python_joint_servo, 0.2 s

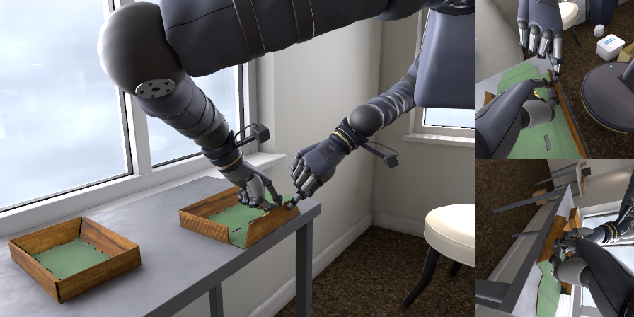R joints 38 46 -90 128 -2 -45 8, 369 -39 821, 58 0 -82, 9 99 7, 0, tips 33 78 95, 34 110 121, 5 40 64, -10 37 59, -22 38 55. L joints 71 37 -106 97 101 -49 -36, 391 90 799, -26 17 -95, 3 99 17, 0, tips 32 -79 94, 28 -111 121, 5 -40 64, -10 -37 59, -22 -38 54. Torso joints 724. Camera 18 675 1115, 57 -78 -25, -81 -58 -4
right.servo_j([0.660, 0.806, -1.565, 2.227, -0.038, -0.777, 0.148])
right.gripper.move(0.000)
right.move_thumb(0.033, 0.078, 0.095)
right.move_index(0.034, 0.110, 0.121)
right.move_middle(0.005, 0.040, 0.064)
right.move_ring(-0.010, 0.037, 0.059)
right.move_little(-0.022, 0.038, 0.055)
left.servo_j([1.243, 0.645, -1.845, 1.687, 1.767, -0.860, -0.634])
left.gripper.move(0.000)
left.move_thumb(0.032, -0.079, 0.094)
left.move_index(0.028, -0.111, 0.121)
left.move_middle(0.005, -0.040, 0.064)
left.move_ring(-0.010, -0.037, 0.059)
left.move_little(-0.022, -0.038, 0.054)
torso.move(0.724)

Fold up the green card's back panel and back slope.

right.servo_j([0.598, 0.778, -1.558, 2.261, -0.130, -0.894, 0.161])
right.move_thumb(0.033, 0.078, 0.094)
right.move_index(0.025, 0.109, 0.122)
right.move_ring(-0.010, 0.038, 0.058)
right.move_little(-0.022, 0.037, 0.055)
left.servo_j([1.272, 0.606, -1.886, 1.702, 1.681, -0.869, -0.531])
left.move_thumb(0.033, -0.077, 0.094)
left.move_index(0.026, -0.107, 0.123)
left.move_ring(-0.010, -0.038, 0.058)
left.move_little(-0.022, -0.038, 0.055)
torso.move(0.723)
